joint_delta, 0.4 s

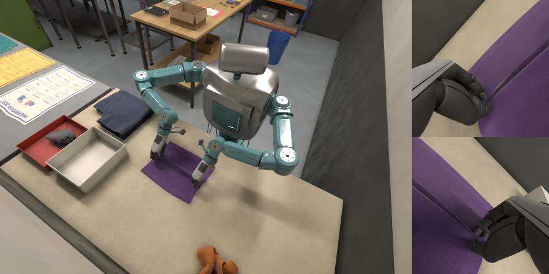R joints 102 44 -94 117 47 -77 81, 568 -158 816, 2 0 -100, 100 -2 2, 5, tips 17 40 122, 21 60 124, 5 60 124. L joints 103 31 -95 111 48 -80 85, 570 83 816, 1 0 -100, -100 2 -1, 4, tips 17 -40 122, 21 -58 124, 4 -60 125. Torso joints 157. Base. Camera 923 282 1684, -55 -29 -79, -54 84 7

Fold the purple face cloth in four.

R501500501498506499496495t501517493i500487495m500493498 L500499500500500498500496t501483493i500513495m501507497 B500500500
